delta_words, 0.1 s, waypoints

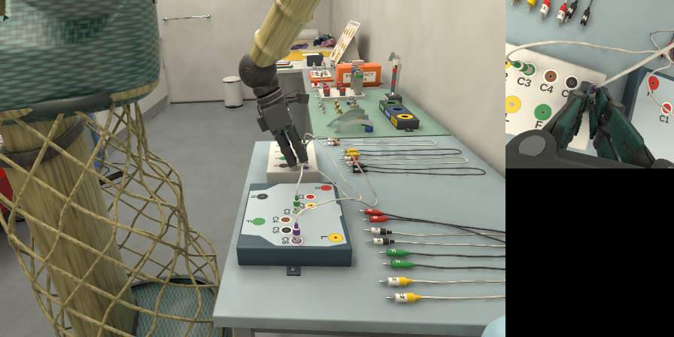R 85 349 782, 36 93 -6, -9 -3 -100, 11. Base. Camera 424, -3 43 90, 100 7 0

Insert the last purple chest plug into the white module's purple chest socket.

R down 9 near 1 tipleft 1 close 11 B500500500
